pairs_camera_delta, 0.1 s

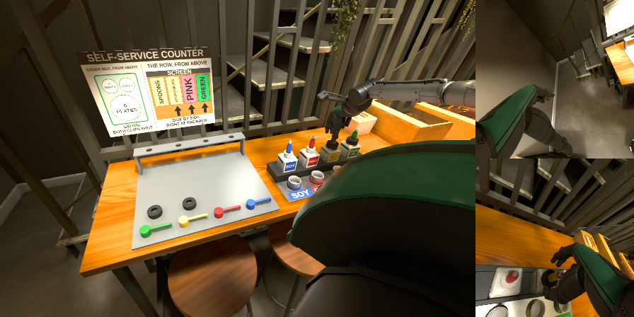R 346 -88 755, 0 80 60, 17 -59 79, 51, tips 15 14 125, 24 80 126, 6 80 125, -10 41 64, -22 40 58. L -492 61 -112, -1 81 59, 71 42 -57, 96, tips 15 12 123, 21 -106 124, 4 -106 125, -13 -107 122, -28 -104 102. Base. Head -45 36. Camera 524, 1 -80 -59

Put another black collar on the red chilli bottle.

R: position x=-43 y=-5 z=-22 rotation rx=-0.1 ry=-1.8 rz=-1.4 grip=+1 thumb thumb_x=+0 thumb_y=-1 thumb_z=+0 index index_x=+0 index_y=+1 index_z=+0 middle middle_x=+0 middle_y=+0 middle_z=+0 ring ring_x=+0 ring_y=+0 ring_z=+1 little little_x=+0 little_y=+0 little_z=+0 | L: position x=-1 y=+1 z=+0 rotation rx=+0.0 ry=+0.0 rz=+0.0 | base forward=+0 left=+0 turn_left=+0.0
